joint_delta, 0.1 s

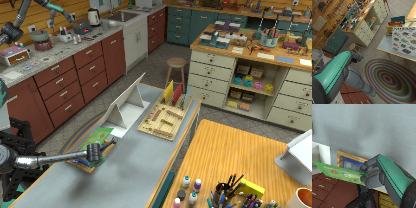R joints 5 67 2 69 99 -94 64, 372 -491 162, -2 94 -34, 16 -33 -93, 0, tips 13 39 123, 27 52 124, 6 55 125, -10 43 56, -22 42 51. L joints 101 44 -50 86 69 -108 33, 505 225 584, 0 0 -100, -100 0 0, 96, tips 15 12 123, 21 -106 124, 4 -106 125, -13 -107 122, -28 -104 102. Torso joints 351. Base. Camera 253 -1205 977, 45 65 -61, 83 -56 1

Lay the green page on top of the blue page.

R405474541498555472471500t506545470i492485492m498474481r500500500l500500500 B500500500
